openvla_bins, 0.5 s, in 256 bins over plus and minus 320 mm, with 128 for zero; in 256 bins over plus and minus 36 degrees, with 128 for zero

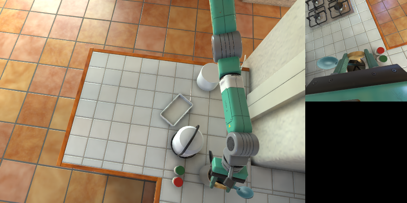R 249 314 747, -11 82 56, -97 -21 11, 49. Base. Camera 1086, 1 -33 -94

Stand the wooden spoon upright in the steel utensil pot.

128 129 129 128 128 128 100 128 128 128
